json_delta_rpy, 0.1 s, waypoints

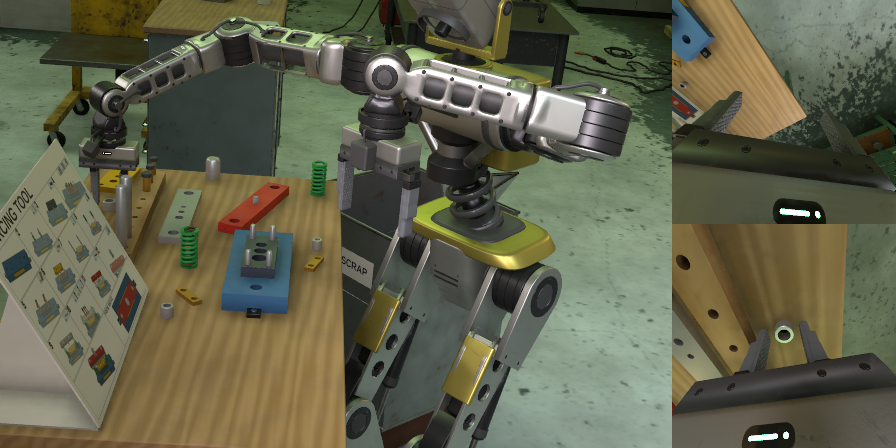R 398 -566 21, 0 0 -100, 73 -69 0, 42. L 446 195 265, 0 0 -100, 0 100 0, 110. Base. Camera 1494 1148 833, -66 -65 -38, -72 69 7

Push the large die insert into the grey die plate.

{"right": {"position": {"x": 0.1, "y": 0.0, "z": 0.5}, "rotation": {"roll": -0.3, "pitch": 0.0, "yaw": 0.2}, "grip": 0.13}, "left": {"position": {"x": 0.0, "y": 0.1, "z": 0.0}}, "base": {"forward": 0.3, "left": 0.1, "turn_left": 0.0}}
